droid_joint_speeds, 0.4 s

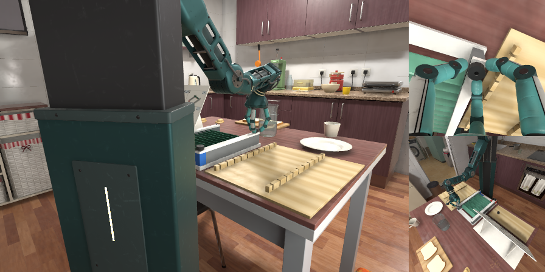R joints 31 36 65 39 -90 106, 549 -200 86, 0 -1 -100, -68 -74 1, 31, tips 0 -25 153, 21 12 153, -21 12 153. Torso joints 708. Base. Camera -450 -238 322, 93 25 -26, 26 -97 -2

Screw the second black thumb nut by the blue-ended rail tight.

[0.00, 0.16, -0.30, 0.02, -0.27, -0.53, 0.93, 0.000, 0.015, -0.003, -0.009, -0.003, -0.001, 0.010, -0.008, -0.001, 0.000, 0.000, 0.000, 0.000]
